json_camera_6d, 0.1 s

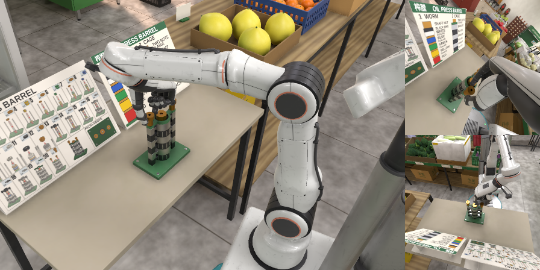R -163 -64 1134, -4 75 66, 45 -58 68, 20, tips 21 37 177, 22 95 178, 9 61 105, -14 57 93, -30 55 84. Base. Camera 959, 6 -74 -67
{"arm": {"position": [-0.163, -0.064, 1.134], "rotation": [-0.890, -0.331, 0.314, 0.454, -0.578, 0.678], "gripper": 0.020, "thumb": [0.021, 0.037, 0.177], "index": [0.022, 0.095, 0.178], "middle": [0.009, 0.061, 0.105], "ring": [-0.014, 0.057, 0.093], "little": [-0.030, 0.055, 0.084]}, "base": [0.000, 0.000, 0.000]}

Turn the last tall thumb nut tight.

{"arm": {"position": [-0.163, -0.064, 1.133], "rotation": [-0.987, -0.141, 0.072, 0.148, -0.659, 0.738], "gripper": 0.020, "thumb": [0.021, 0.037, 0.177], "index": [0.022, 0.095, 0.178], "middle": [0.009, 0.062, 0.104], "ring": [-0.014, 0.057, 0.093], "little": [-0.030, 0.055, 0.084]}, "base": [0.000, 0.000, 0.000]}
